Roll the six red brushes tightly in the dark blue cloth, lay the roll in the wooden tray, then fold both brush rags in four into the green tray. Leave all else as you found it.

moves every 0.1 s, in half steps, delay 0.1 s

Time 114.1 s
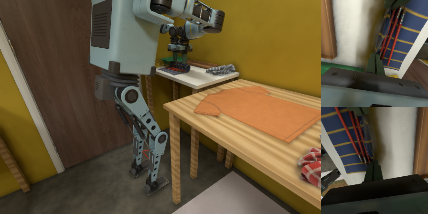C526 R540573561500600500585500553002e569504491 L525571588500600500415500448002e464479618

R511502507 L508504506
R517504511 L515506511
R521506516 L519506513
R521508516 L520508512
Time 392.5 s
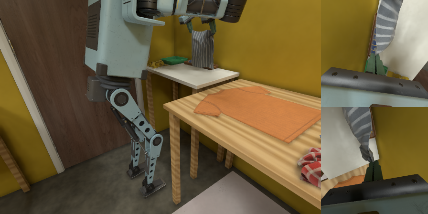C526 R585521533536591523577458548002e575492447 L556519578535591523423542451002e475487608

R506534466498500501500 L499534474
R487540475497500503500 L485540479498500501500
R474542478497500503500 L472544482497500503500
R469540479497500503500 L466540481495500504500
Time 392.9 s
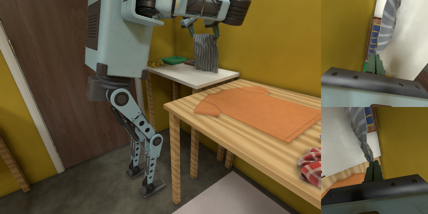C526 R585529525534591522577459549002e574497438 L556527572535591522423541451002e476492606

R465538477497500505500 L462538477497500505500
R465538477497500505500 L464536476497500505500
R465536477498500504500 L464536476497500505500
R465536477498500504500 L462536477498500504500
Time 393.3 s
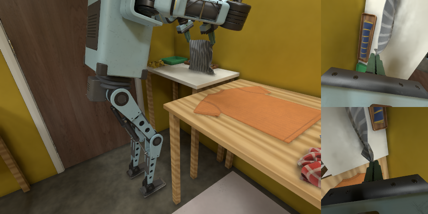C526 R579536520532593520578462550002e573500435 L549534567532593520422538450002e474496607

R462536477497500505500 L464536478498500504500
R465536477497500505500e497512487 L465536477497500505500
R465538477497500505500e496512485 L465538477497500505500e493518501
R466538479497500505500 L465538477497500505500
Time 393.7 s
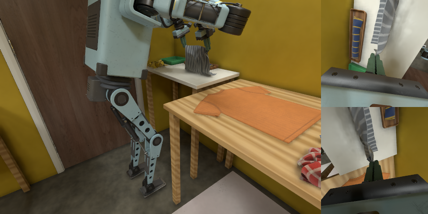C526 R571544515528594519579466551002e572504431 L541542562529594518421534449002e472501607

R466538479497500505500 L465538477497500505500
R467542476495500507500 L466540479495500507500
R468540477495500507500 L466538479497500505500
R466540479497500505500 L466540479497500505500
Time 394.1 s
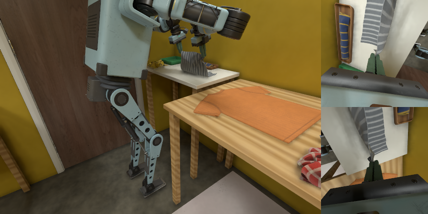C526 R563553510524596516581471551002e571508428 L533551557525596516419529449002e470506607

R466540479497500505500 L465540477497500505500
R466540479497500505500 L466538479495500507500
R466540479497500505500 L466538479495500507500
R466540479495500507500 L465542477495500507500
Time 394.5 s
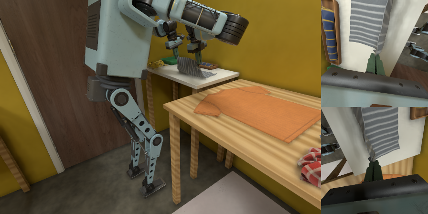C526 R555563505520597513582476552002e568514425 L525560552520597513418524448002e466513606

R466540479495500507500 L466540479497500505500
R468540480495500507500 L466540479497500505500
R468540477495500507500 L466540479496500508500
R469540479497500505500 L468538480496500508500
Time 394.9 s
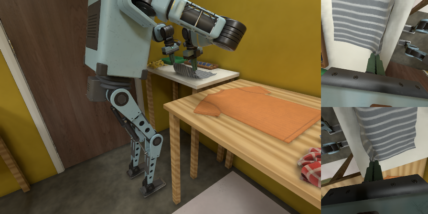C526 R548571501516598510583481553002e566517423 L518568548516598510417519447002e464517605

R474532485497500505500 L475532482497500505500
R480522488 L481522487497500503500
R489512493 L489512493
hold
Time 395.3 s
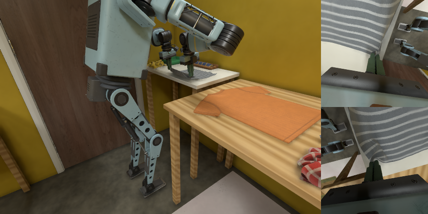C526 R542578497512599508583486553002e564520421 L512575544512599508417514447002e462521604

hold
hold
hold
R505490503 L504490505e505488506
R511480504 L506480510
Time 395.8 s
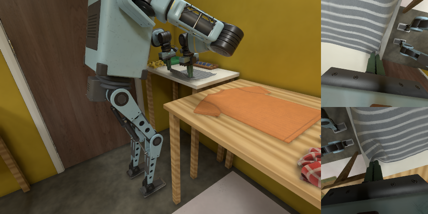C526 R542577497512599508583486553002e564520421 L512575544512599508417514447002e463521604

R516468507 L510470515
R521462509e515474508 L515462521
R527462514498500501500 L523462525498500501500
R533468517 L526470525
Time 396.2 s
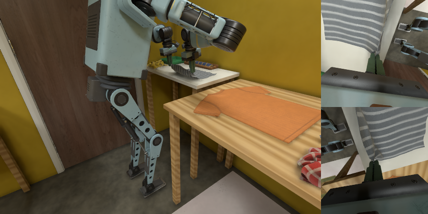C526 R546571499512599508583486553002e566517422 L515569548512599507417514447002e463517606

R535476520500500503500 L532476526500500503500
R538480523500500503500 L536480527500500503500
R541482523498500501500 L539482528498500501500
R541484523498500501500 L537486526498500501500
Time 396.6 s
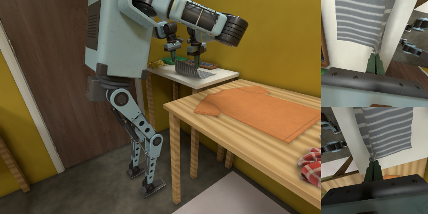C526 R554566503510599507584488554002e568513425 L522563554510599507416512447002e465513607

R541490523497500503500 L539490528498500504500
R542496525498500504500 L542496528498500504500
R542504525497500505500 L540504526497500505500
R539510525495500507500 L537508526495500507500
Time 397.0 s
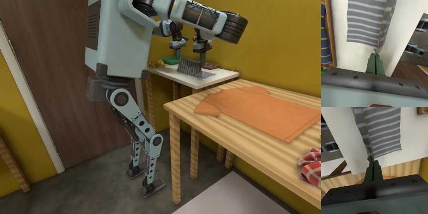C526 R563564509507600505584491554002e569511429 L531562559507600505416509446002e468510607

R539512525495500507500 L537512526495500507500
R537514526495500507500 L537516526497500505500
R538518523495500507500 L536520524495500507500
R535522523495500507500 L536522524495500507500
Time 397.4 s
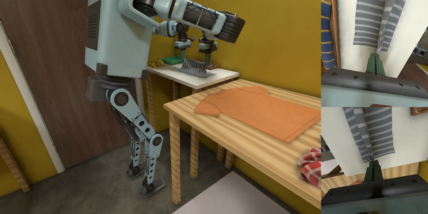C526 R572567514502600501584498554002e570511436 L539565565502600501416502446002e471510604

R534524521495500507500 L534524521495500507500
R532528520496500508500 L530528520495500507500
R530532520496500508500 L530532520494500508500
R527532519495500507500 L528532518494500508500
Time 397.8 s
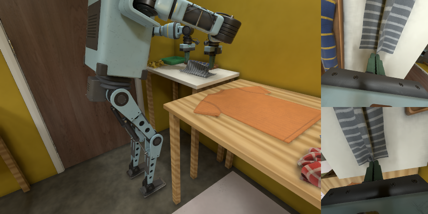C526 R580574519495600497584506554002e569513446 L547572570495600496416494446002e478511598

R523526515495500507500 L523526515497500505500
R516518510 L516518510498500504500
R508508506498500501500 L509510505
hold
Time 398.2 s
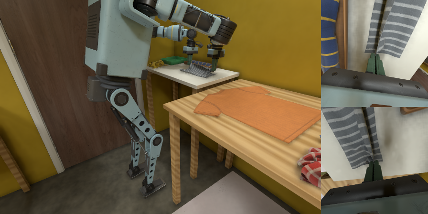C526 R584578521491599495584510554002e568513451 L551576573491599494416489447002e481512594

hold
hold
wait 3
R503502500 L500502503
R504506502500500503500 L501504504500500503500
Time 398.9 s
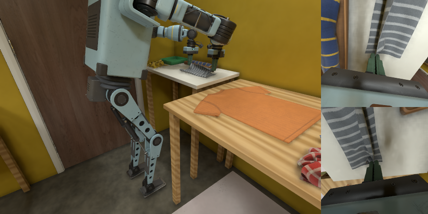C526 R584578521491599494584510554002e568513451 L551576573491599494416490447002e481512594

R504510505498500504500 L505508506498500504500
R504510505497500503500 L508510509497500505500
R505510506497500503500 L508512509
R507512505497500505500 L508512509498500504500
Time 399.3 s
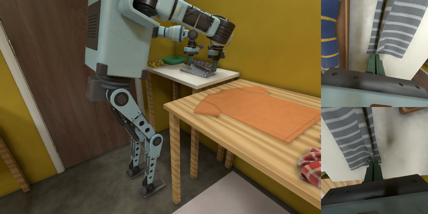C526 R585580522489599493583513554002e567514455 L552578574488599493416486447002e484512591

R507512505 L506512508498500504500
R507512505497500503500 L506512508497500503500
R507512502 L505510506
R505508503498500501500 L504508502500500503500
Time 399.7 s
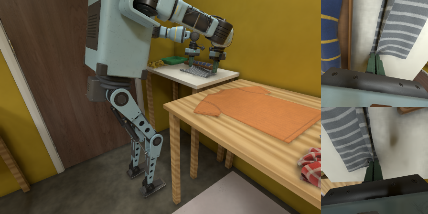C526 R586582523486599491583516553002e566514458 L554580576486599491417484447002e486512588

hold
L501502502
hold
hold
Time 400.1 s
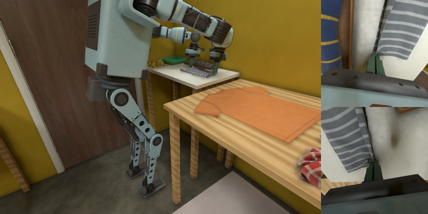C526 R587583524486599490583517553002e565514459 L554581576485598491417483447002e487512586

hold
R499506498501500502514 L500500500500500500514
hold
hold
hold
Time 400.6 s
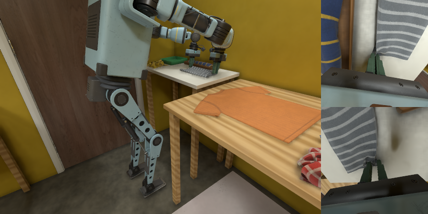C526 R587584523485598491583518553016e565515459 L554582576485598491417483447002e487512586

hold
L500500500
hold
hold
R507498505503500495500 L508500504503500495500
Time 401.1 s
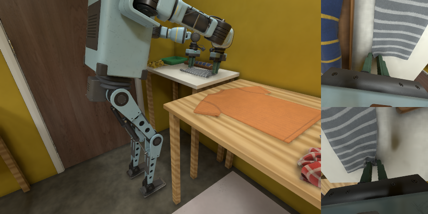C526 R587584523485598491583517553016e565515459 L554581576485598491417483447016e487512586

R516496510505500491500 L516498510505500491500
R520490512507502486500 L518490516507500486500
R522482510510502484500e510486481 L517480517510500484500e488486526
R517472501510500487500 L509472514510500487500
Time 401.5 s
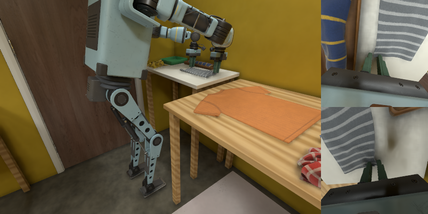C526 R589583525492599494584510553016e566514458 L557581578491599494416490447016e486511588

R509468495507498489500 L499468508507500489500
R501474486505500493500 L486474509505500493500
R499476480505500493503 L479476510505500493503
R498480476505500493500 L474480509503500495500
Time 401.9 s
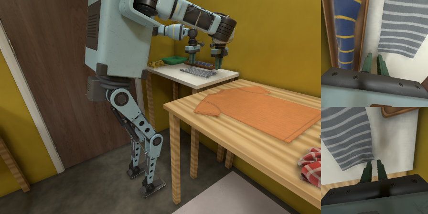C526 R592576524500600500584500554016e569511452 L557574581500600500416500446016e482509595

R497484474503500495500 L472482510503500495500
R495484473503500495500 L471484509503500495500
R495484473503500495503 L471484509503500495503
R495484473503500495500 L471484509503500495500
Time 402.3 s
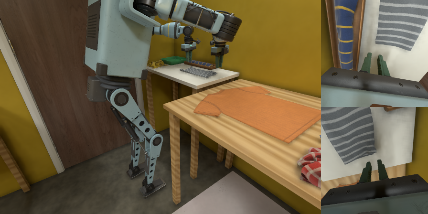C526 R591572519505600503584494554019e570510443 L551570583505600503416506447019e475508602

R497484474503500495500 L471484509503500495500
R497484474503500495500 L471484509503500495500
R497484474503500495500 L472484510503500495500
R496488480 L478486508
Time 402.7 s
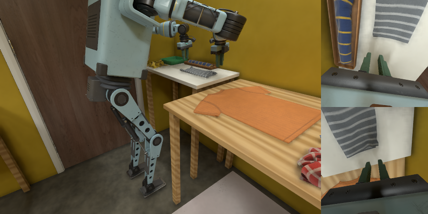C526 R590568513510599506584489554022e571509434 L545566585510599506416511447022e467507608

R497492484502500499503 L483490504502500499503
R499496493502500499500 L491496502502500499500
hold
R500500500
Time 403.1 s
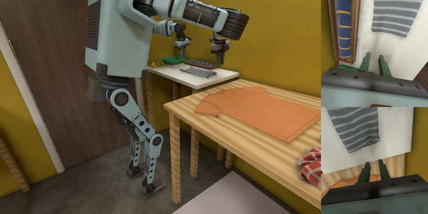C526 R589566510512599508583486553025e571508430 L541564586512599508416514447025e463506611

R500500500
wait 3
Le495528491
Le492552481
Le494558477
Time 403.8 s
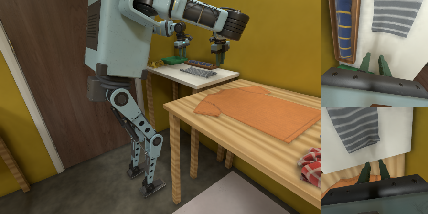C526 R590566510512599508583486553025e571508430 L541564586511599507416514447025e462512609

Le497554474
L502500499e497552471
Le497550466
Le498550463
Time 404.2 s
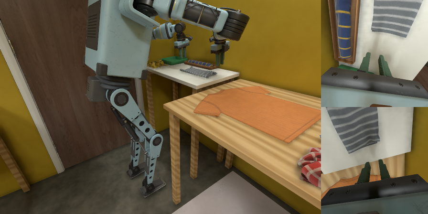C526 R589566510512599508583486553025e571508430 L541564586512599507416514447025e462521605

Le499548462
Le502546459
Le504542458
Le504538455
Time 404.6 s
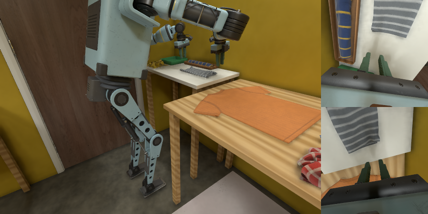C526 R589567510512599508583486553025e571508430 L541564586511599507416514447025e462531596

Le505532459
hold
hold
hold
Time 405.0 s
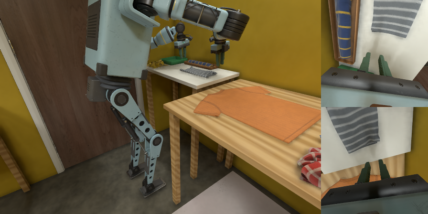C526 R589567510512599508583486553025e571508430 L541564586511599507416514447025e463537589

hold
R498502501500508500500 L498500504
R497504503498516501500 L496500508500500497500
R494508502500524503500 L495500512502500496500
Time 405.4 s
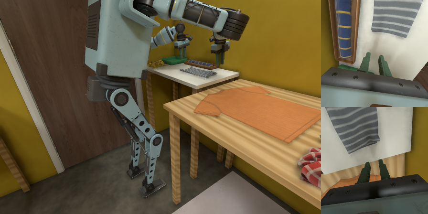C526 R589567510512599507586486550025e571509431 L541564586512599508416514447025e462537589

R493508504501530504500 L492500515502500496500
R493508504501534504500 L490500516503500497500
R492510506500534503500 L492498515503500497500
R491510505500534503500e498504510 L492498515502500496500
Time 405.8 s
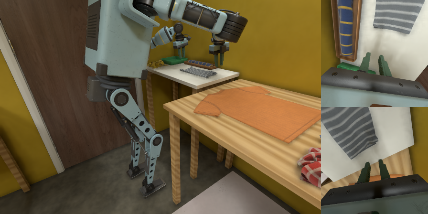C526 R588568511511599505594488532025e570510432 L539564589514599509417517447025e460538591

R491508505501534502500 L490500516502500496500
R494508505503534503500 L492500515502500496500
R493510504501534504500 L492500515502500496500
R493510504500534503500 L490498516505500496500
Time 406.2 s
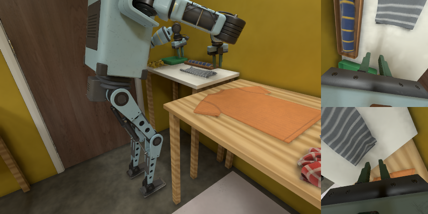C526 R586570512510599503599490506025e569512434 L537564592517598511417520447025e456538592

R492510506500534503500 L490498516505500496500
R492508506501534504500 L492500515502500496500
R491508505501532504500 L492500515502500496500
R491510505501532504500 L492500515502500496500
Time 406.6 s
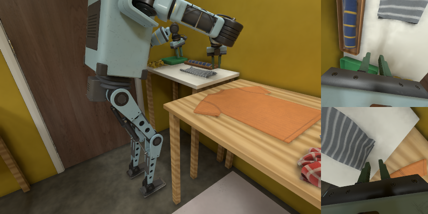C526 R584572513507600501597493477025e568515437 L535564596521597513418524448025e451539595

R492510506500534503500 L492498515502500496500
R494508505500534503500 L490498516503500497500
R491508505501534504500 L490500516503500497500
R491510505503534503500 L492500515502500496500
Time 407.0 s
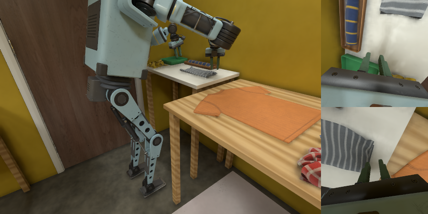C526 R583574514505600500590495456025e567517438 L533563599523596515419527448025e449539596

R492510506501534502500 L492498515502500496500
R492508506500534503500 L492498515502500496500
R491508505501534504500e498506507 L490500516503500497500
R491508505501534504500 L490500516503500497500
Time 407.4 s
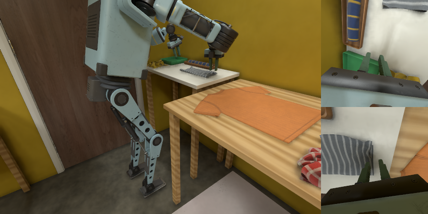C526 R581576515503600500575498434025e565520440 L531563603526595516420531449025e445539598

R493508504500532503500 L493498514502500496500
R494508505500526503500 L495498512502500496500
R495506504501518502500 L495500509
R497502503501510502500 L497500505502500499500
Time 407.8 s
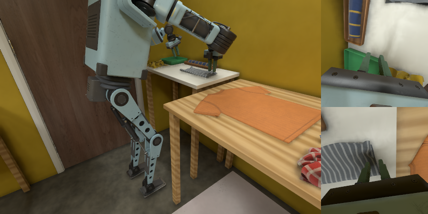C526 R579578516500600500557499418025e565522441 L530563606528594518420534449025e442539599

R500500500
hold
hold
R498506501
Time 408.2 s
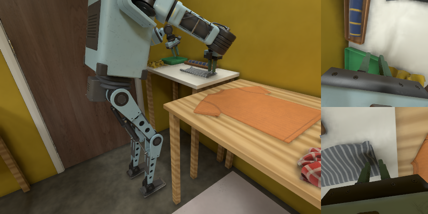C526 R579578517500600500553500415025e564522441 L529563607529594519421534450025e441539599

R498510501
R497516500
R498518501
R497520503
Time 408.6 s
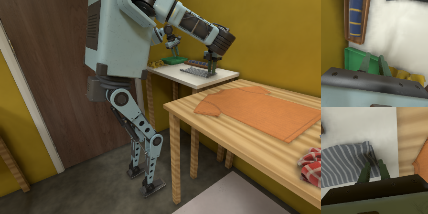C526 R579581517500600500554500416025e563524442 L529563607529594519421534450025e441539599

R497520503
R497518500
R498512501
R500506500
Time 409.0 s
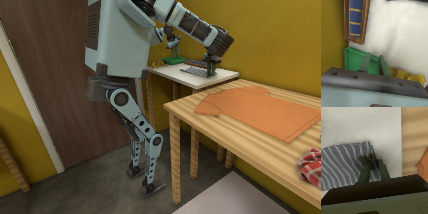C526 R578585517500600500554500416025e563525442 L529563607529594519421534450025e441539599

hold
L500502500
hold
hold
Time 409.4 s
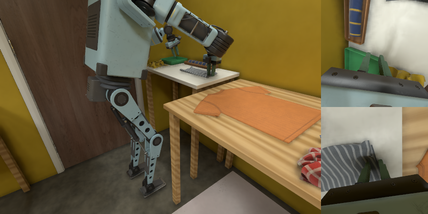C526 R578585517500600500554500416025e563525442 L529563607529594519421534450025e441539599

R500504500
R500506500
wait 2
R498506501500500500496
hold
R498506501499500498496
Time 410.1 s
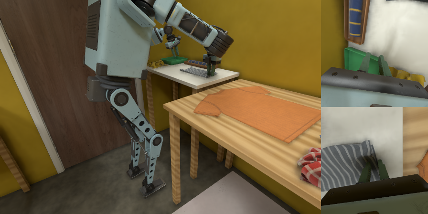C526 R578585517500600501554501416021e562525442 L529563606529594519421534450025e441539599

R498506501499500498494
R498506501498500501494
R500506500498500501494
R497506503
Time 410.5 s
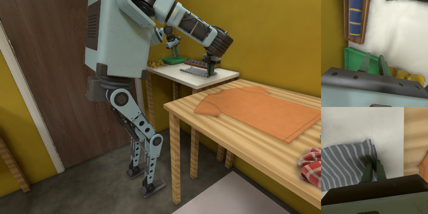C526 R578585518500600500554500416010e562525443 L529563607529594519421534450025e441539599

R495506504500500500497
hold
R498506501500500500497
hold
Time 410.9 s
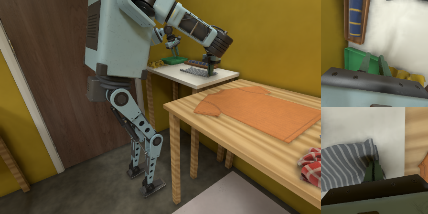C526 R577585518500600501554500416002e562525443 L529563607529594519421534450025e441539599

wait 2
R498502501
R498498501500500500504
R497490503
R497484503
R498480501
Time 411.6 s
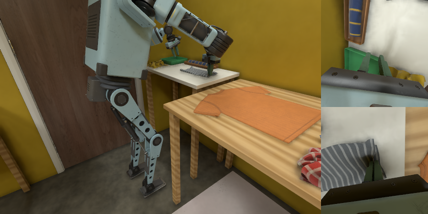C526 R577584519500600501554500416002e562525443 L529563607529594519421534450025e441539599

R498482501
R498486501
R498490501
hold
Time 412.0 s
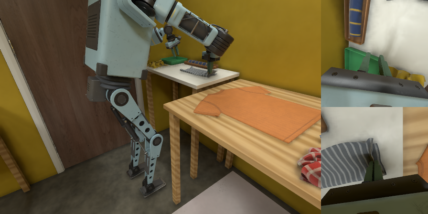C526 R577580519500600501554500416002e563524443 L529563607529594519421534450025e441539599

hold
hold
R502504499
R502510499
